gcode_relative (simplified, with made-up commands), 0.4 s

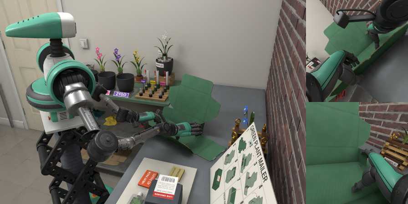R 534 -305 886, 40 39 -83, 91 -29 30, 96, tips 2 -4 122, 21 128 108, 4 131 108, -12 131 104, -31 125 84. L 408 -206 902, 41 -1 -91, -91 0 -41, 36, tips 15 -21 124, 22 -72 125, 4 -72 125, -13 -73 122, -28 -75 110. Base. Camera -122 -1234 1650, 40 80 -45, 88 -47 -4

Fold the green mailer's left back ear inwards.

T2 G91 G1 X-13.7 Y1.1 Z28.0 A0.0 B0.0 C0.0 S36.5
